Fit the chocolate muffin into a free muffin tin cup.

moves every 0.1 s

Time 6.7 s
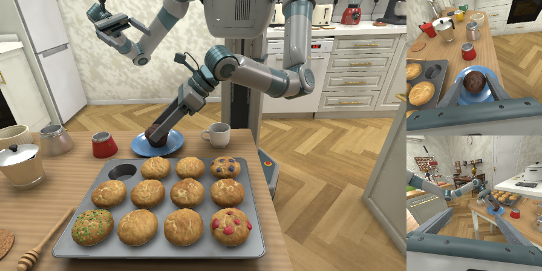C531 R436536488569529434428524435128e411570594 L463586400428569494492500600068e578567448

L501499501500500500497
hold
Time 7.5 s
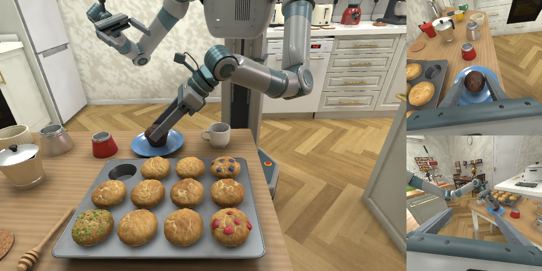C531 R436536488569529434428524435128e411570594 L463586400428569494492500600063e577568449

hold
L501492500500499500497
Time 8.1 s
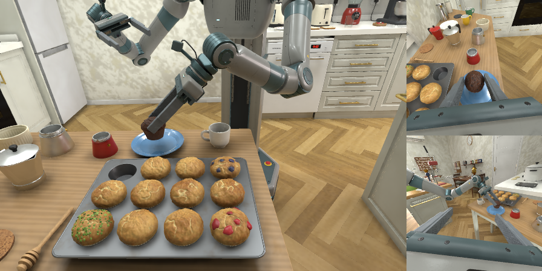C531 R436536488569529434428524435128e411570594 L462577397429569488484500599059e576566447

L490462466500482500500
L485467455500480500500
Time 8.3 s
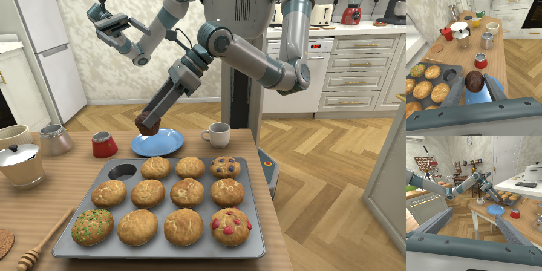C531 R436536488569529434428524435128e411570594 L460570390431569480472500596059e572562445

L483476448500479500497e464473490
L482486444500479500500e462473493
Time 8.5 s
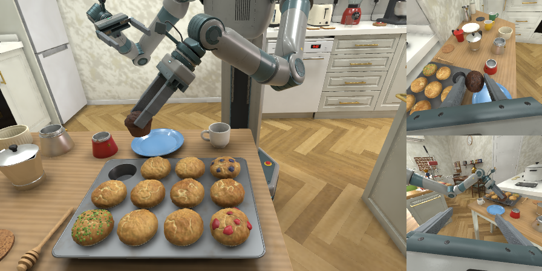C531 R436536488569529434428524435128e411570594 L456566380434570472460500592058e566557442

L483495444500480500500e463474496
L485503451499482500500e469475495
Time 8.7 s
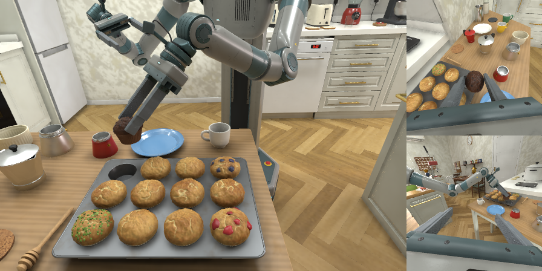C531 R436536488569529434428524435128e411570594 L453566370438570465450499586057e560552441

L488508459499484500500e479475493
L492511470499488500500e489478492
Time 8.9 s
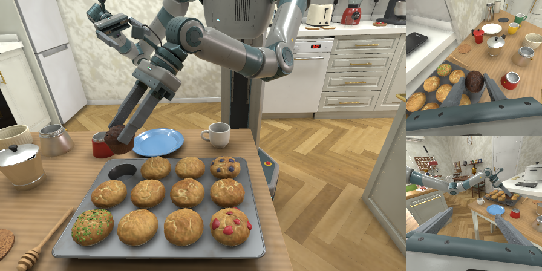C531 R436536488569529434428524435128e410570594 L450568363442570459442500581057e555548440

L496511479499492501500e496483492
L499508489e499490495
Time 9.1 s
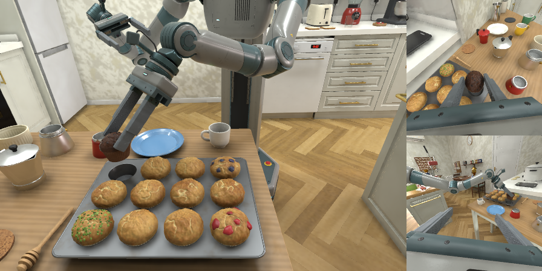C531 R436536488569529434428524435128e411570594 L449569360443570456439500579057e554544439

hold
L501500500
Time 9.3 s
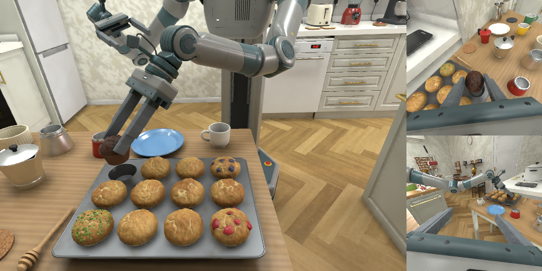C531 R436536488569529434428524435128e411570594 L449570359443569456438500578057e555544438

hold
hold
hold
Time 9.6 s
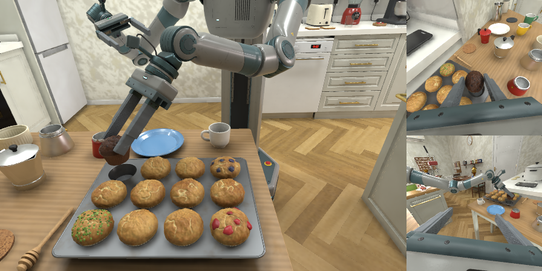C531 R436536488569529434428524435128e411570594 L449571359443569455438500578057e555544438

L501508501
L501518501500499500500
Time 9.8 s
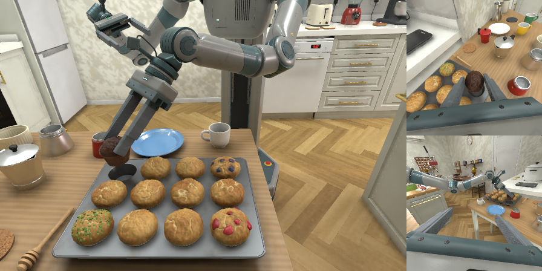C531 R436536488569529434428524435128e411570594 L449572359443569455438500578057e555544438

L501526501
L501528501
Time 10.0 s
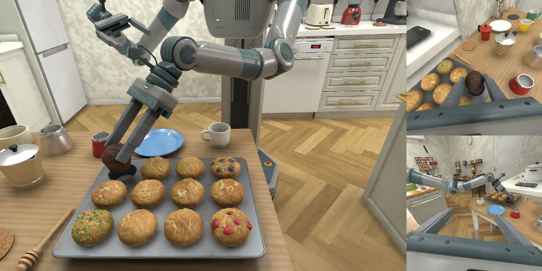C531 R436536488569529434428524435128e411570594 L449577359444569455437500578057e555546439

L502526501
L502522501
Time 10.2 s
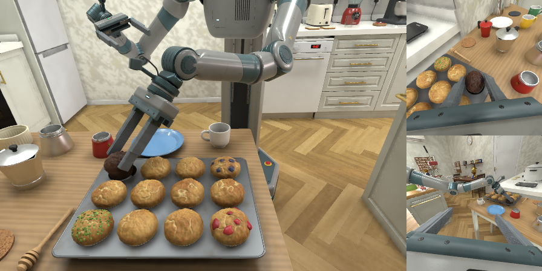C531 R436536488569529434428524435128e411570594 L449582359444570455437500578057e555547440

L502515501
L502511501
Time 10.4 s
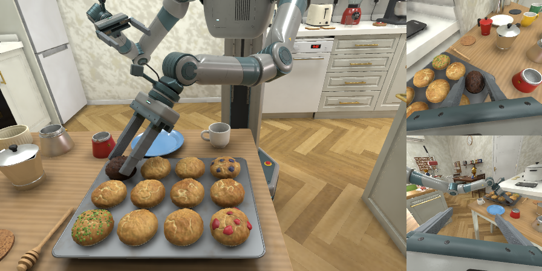C531 R436536488569529434428524435128e411570594 L449585359444569455437500578057e555548441

hold
hold
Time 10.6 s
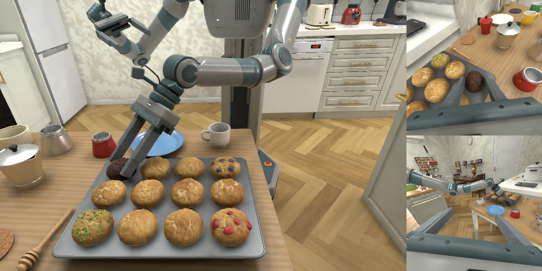C531 R436536488569529434428524435128e411570594 L449586359444569455437500578057e555549441

hold
hold
L501499501500500500518
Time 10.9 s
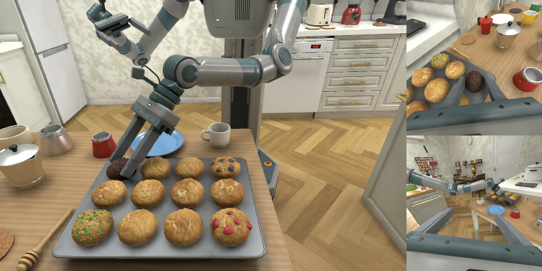C531 R436536488569529434428524435128e411570594 L449586359444569455437500578057e555549441

hold
hold
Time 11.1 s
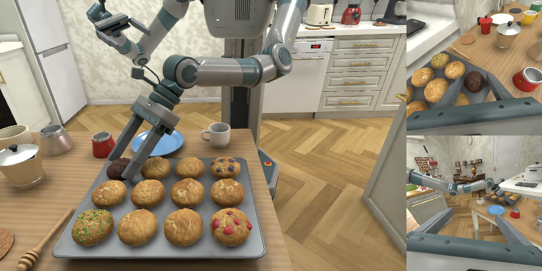C531 R436536488569529434428524435128e411570594 L449586359444570455437500578075e555549441

hold
L503493501
L505484503
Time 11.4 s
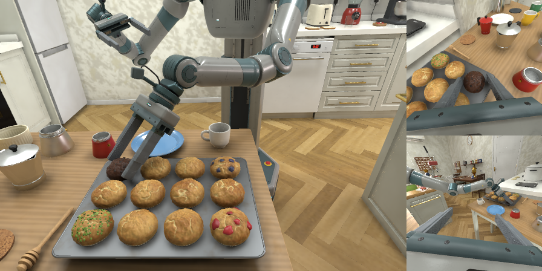C531 R436536488569529434428524435128e411570594 L449586359444570455437500578075e555549441

L509472506
L514462511
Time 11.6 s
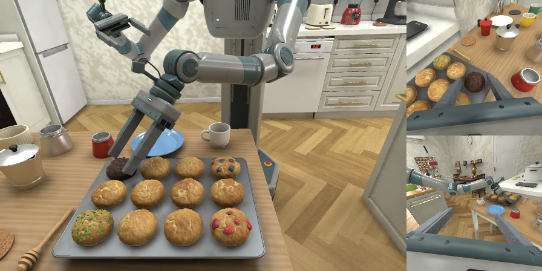C531 R436536488569529434428524435128e411570594 L450582360444570455437500578075e556549440

L520456516
L525455519
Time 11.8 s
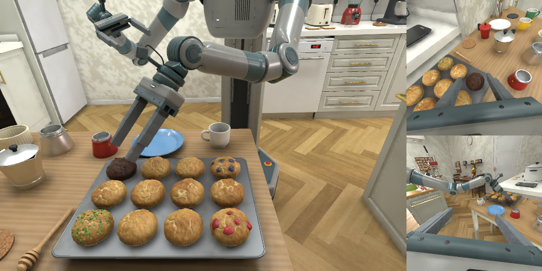C531 R436536488569529434428524435128e411570594 L452576362444569455437500578075e560549439

L526460520e520503495
L523467518
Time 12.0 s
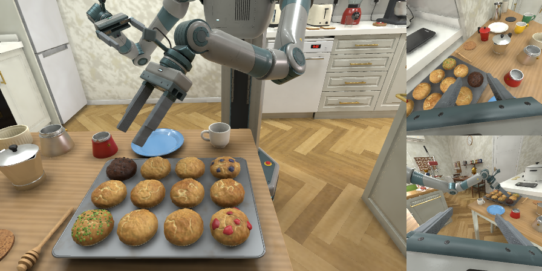C531 R436536488569529434428524435128e411570594 L458567366444569455437500578075e565550438

L517478514
L510488508
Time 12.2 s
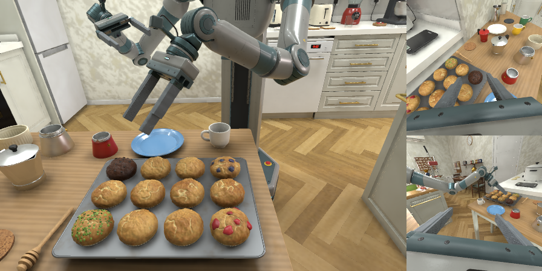C531 R436536488569529434428524435128e411570594 L461562369444569455437500578075e567550437

hold
L502498501
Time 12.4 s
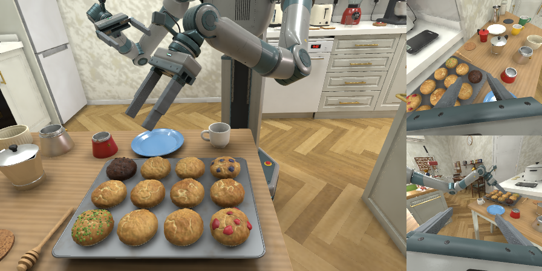C531 R436536488569529434428524435128e411570594 L462561369444569455437500578075e568550437

hold
hold
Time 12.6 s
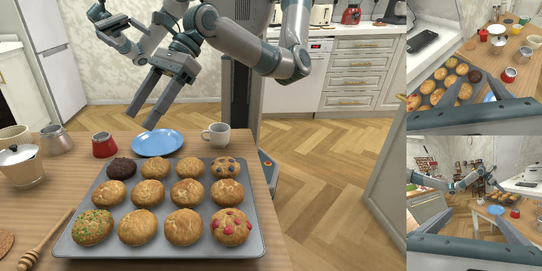C531 R436536488569529434428524435128e411570594 L462561369444570455437500578075e568550437

hold
hold
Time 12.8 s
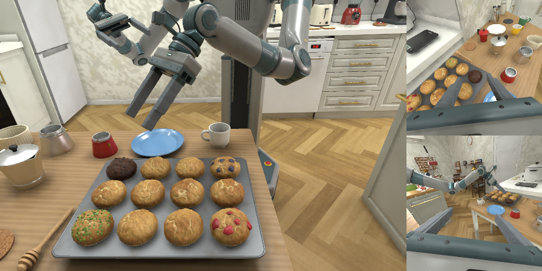C531 R436536488569529434428524435128e411570594 L462561369444570455437500578075e568550437

hold
hold
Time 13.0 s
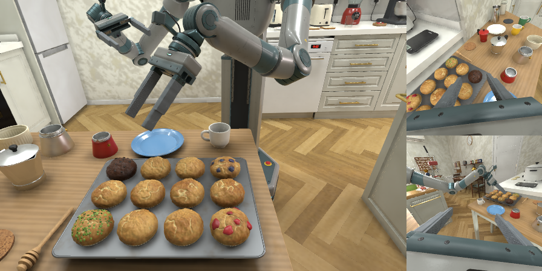C531 R436536488569529434428524435128e411570594 L462561369444570455437500578075e568550437

done
